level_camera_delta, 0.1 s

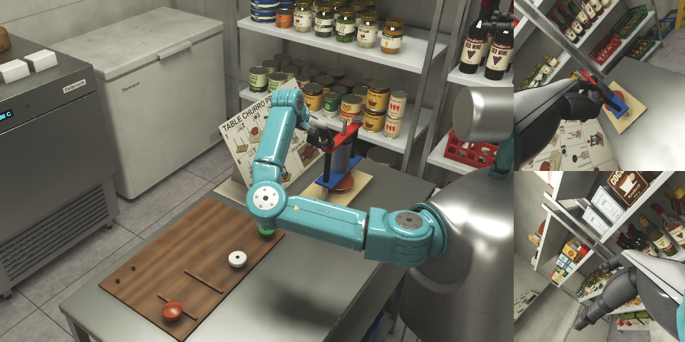R 652 444 1317, -81 -3 58, 58 2 81, 96, tips 15 -12 123, 21 106 124, 4 106 125. L 156 758 1129, 0 100 0, -68 0 -73, 0, tips 33 -78 95, 35 -108 121, 6 -41 64. Base. Camera 991, 0 59 81, 100 0 0

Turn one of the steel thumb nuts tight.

R499501501500500500500 L493501508500497500500t500500500i489501501m500500501 B500500500
